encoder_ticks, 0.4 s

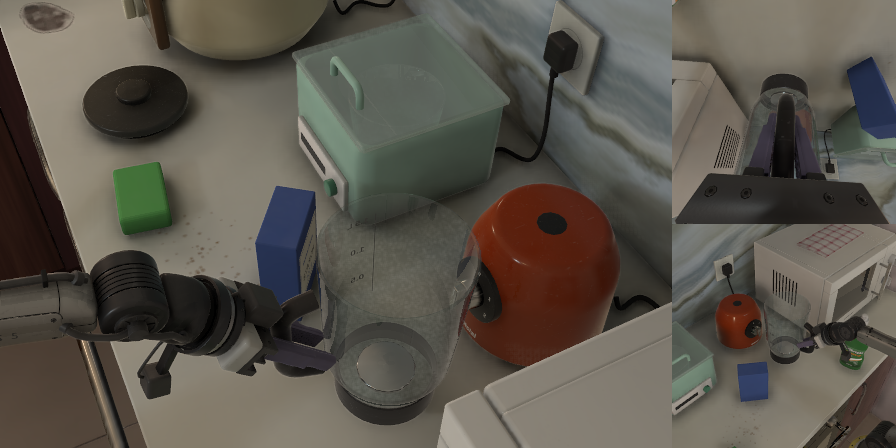R joints 14 -23 13 112 4 36 -6, 364 -79 159, 65 -12 -75, 18 98 0, 20. Camera 127 -468 867, 37 55 -75, 83 -56 0
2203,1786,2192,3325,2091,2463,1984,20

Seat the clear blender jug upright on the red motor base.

2200,1786,2169,3293,2084,2500,1994,0
